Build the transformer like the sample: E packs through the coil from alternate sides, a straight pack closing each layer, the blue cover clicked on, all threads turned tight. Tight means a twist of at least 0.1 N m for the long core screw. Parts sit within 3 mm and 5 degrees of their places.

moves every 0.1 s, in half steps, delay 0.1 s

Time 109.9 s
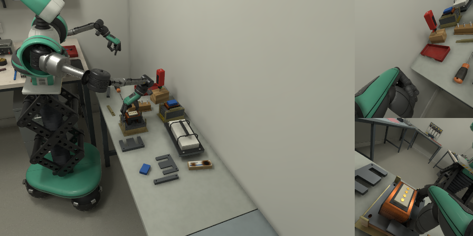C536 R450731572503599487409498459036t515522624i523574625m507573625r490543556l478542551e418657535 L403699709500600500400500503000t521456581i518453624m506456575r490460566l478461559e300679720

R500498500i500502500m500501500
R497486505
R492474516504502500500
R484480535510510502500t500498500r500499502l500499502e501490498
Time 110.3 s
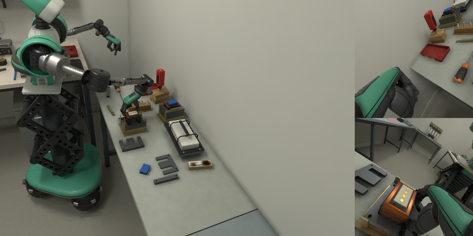C536 R449729573503599487409498460040t515520624i523576625m507575625r490543556l478542551e418656535 L403699709500600500400500503000t521456581i518453624m506456575r490460566l478461559e300679720

R477494551515518505500i500499500r500497504l501498503
R475508555516520503500r500498506l501497504
R477516545516516503500i501499500r500499503l501498503
R490522517510510502500r500500502l500500504
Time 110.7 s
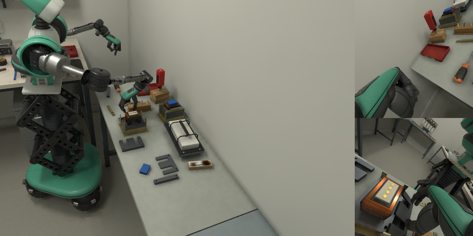C536 R445729584501600498404500471041t514519624i523575625m507575625r490540561l479539555e418657535 L403699709500600500400500503000t521456581i518453624m506456575r490460566l478461559e300679720

R505522489r500500502
R513516473l500500503
R516504465r500500502
R517500464r500500502
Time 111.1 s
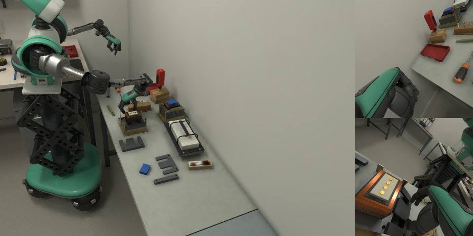C536 R446733582500600501404500473041t514519624i524575625m507575625r490540563l479539559e417659533 L403699709500600500400500503000t521456581i518453624m506456575r490460566l478461559e300679720

R515498467r500500502
R509500480
hold
R500500500
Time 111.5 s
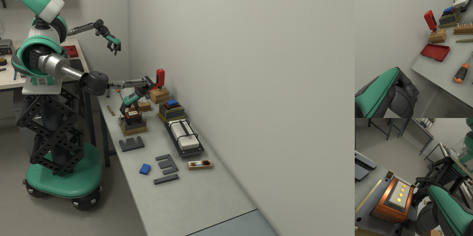C536 R448733576500600501404500473041t514519624i524575625m507575625r490540566l479539559e417659531 L403699708500600500400500503000t521456581i518453624m506456575r490460566l478461559e300679720

hold
R499498502498498499500
R497500507488496497500e507492519
R494500513477494494500
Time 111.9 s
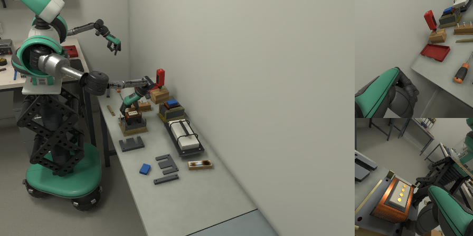C536 R448733576501600497404500472041t514518624i524575625m507575625r490540566l479539559e417658533 L403699708500600500400500503000t521456581i518453624m506456575r490460566l478461559e300679720

R492500516470492493500
R492502516470492493500
R492504516471492491500
R492504516471492491500e508494554
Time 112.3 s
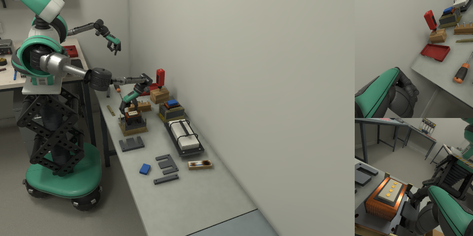C536 R447733579508596473406498466041t514518624i524575625m507575625r490540566l479539559e419658542 L403699709500600500400500503000t521456581i518453624m506456575r490460566l478461559e300679720

R492506518471490491500e507490561
R492508518471490491500e503496561
R490514517471492491500e500502562
R492512516474492490500e497502560
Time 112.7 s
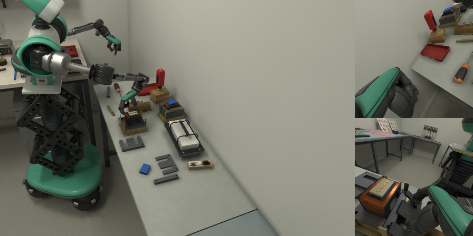C536 R445735582515589456408496461041t514518624i524575625m507575625r490540566l479539559e420657555 L403699709500600500400500503000t521456581i518453624m506456575r490460566l478461559e300679720

R495508511483496494500e495502540
R497502503495498497500
R498500499
hold
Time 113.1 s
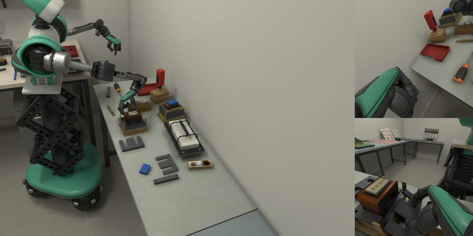C536 R445736583519585450409496459041t514518624i524575625m507575625r490540566l479539559e420657560 L403699709500600500400500503000t521456581i518453624m506456575r490460566l478461559e300679720

R500500500
R502504496
R503510493
R503512493500502500500
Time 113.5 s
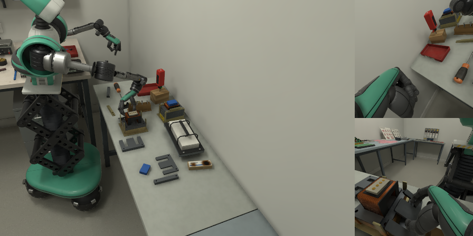C536 R445737583519585450409496459041t514518624i524575625m507575625r490540566l479539559e420658560 L403699709500600500400500503000t521456581i518453624m506456575r490460566l478461559e300679720

R503512493
R503510493
R503510493
hold
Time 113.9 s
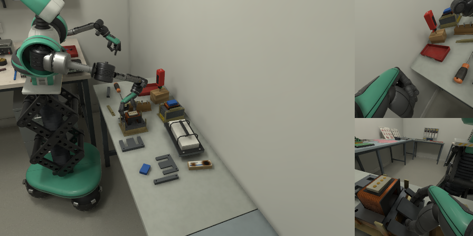C536 R446739581518585450408496460041t514519624i524575625m507575625r490540566l479539559e419659560 L403699709500600500400500503000t521456581i518453624m506456575r490460566l478461559e300679720

hold
Rt501500500m499500501
hold
Rt501503500i500498500m499501500
Rt500505500i500496500m500501500
Ri500501500
Rt499500500i499500500
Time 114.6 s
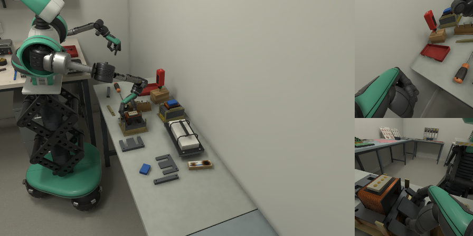C536 R446739581518585450408496460035t515523624i524573625m506573625r490540564l479539558e419659560 L403699709500600500400500503000t521456581i518453624m506456575r490460566l478461559e300679720

Rt500509498i499495499m500495499r500500499l500500499
Rt501518495i499489498m500490497r500500497l501500498
Rt502525493i499486498m500487496l501500497
Rr500500497
Rt502524493i499487497m499488496r500500497l501500497
Rr500500497
Rr500500497l500501498
Rr500500497l500500498
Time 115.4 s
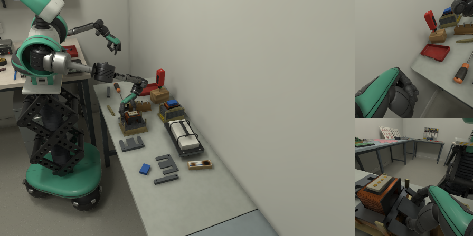C536 R446739581518585450408496460034t515523624i524573625m506573625r491540560l479539554e419659560 L403699709500600500400500503000t521456581i518453624m506456575r490460566l478461559e300679720

R500498500
R499492502m500488497r499501498l500501498
R497484505504500502500
R496470509518500508500
